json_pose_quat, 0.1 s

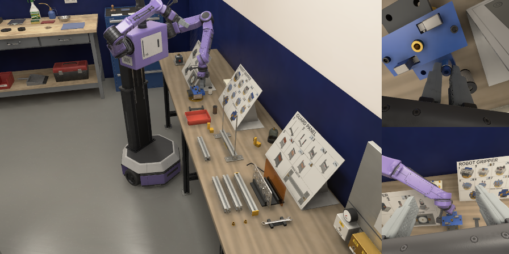R 389 48 560, 47 67 -57, 82 -57 0, 94. L 433 180 83, 0 0 -100, -28 96 0, 17. Base. Camera 1741 -1558 1138, -53 65 -54, 78 63 -2
{"right": {"position": [0.389, 0.048, 0.560], "rotation": [0.214, -0.787, -0.409, -0.409], "gripper": 0.094}, "left": {"position": [0.433, 0.180, 0.083], "rotation": [0.001, 0.141, -0.990, 0.000], "gripper": 0.017}, "base": [0.000, 0.000, 0.000]}

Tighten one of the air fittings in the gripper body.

{"left": {"position": [0.433, 0.181, 0.083], "rotation": [0.001, 0.180, -0.984, 0.000], "gripper": 0.032}}
